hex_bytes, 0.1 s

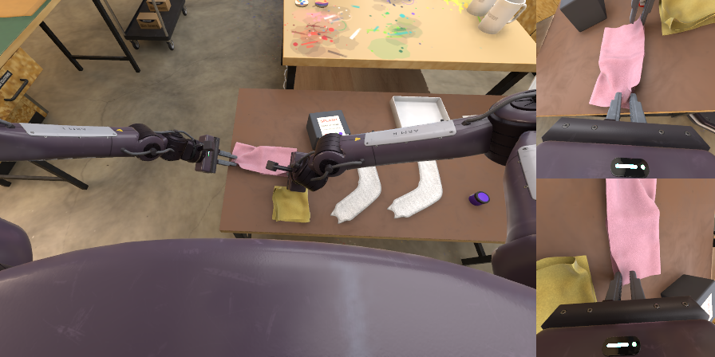R 77 635 348, -12 85 51, 13 -49 86, 14. L -119 635 387, 69 70 20, -10 37 -92, 14. Base. Camera 658, 0 89 45, 100 0 0

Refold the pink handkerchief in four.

7FF8057EA800800800DFE8037FF7E6800800800DF0800800800
